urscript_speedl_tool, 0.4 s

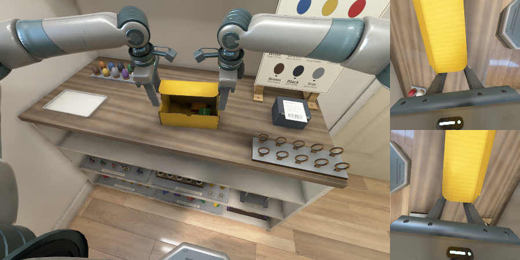R 99 394 499, 2 97 24, 12 -24 96, 53. L -141 395 521, 2 97 24, -7 24 -97, 53. Base. Head 13 48. Camera 528, 0 75 67, 100 0 0

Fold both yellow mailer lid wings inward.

speedl(in_tool([0.002, -0.035, 0.031, 0.00, 0.00, 0.00]), a=5) # right
rq_move(149) # right
speedl(in_tool([0.001, 0.036, 0.031, 0.00, 0.00, 0.00]), a=5) # left
rq_move(149) # left
set_base([0.000, 0.000, 0.000])
set_head([0.00, 0.00])
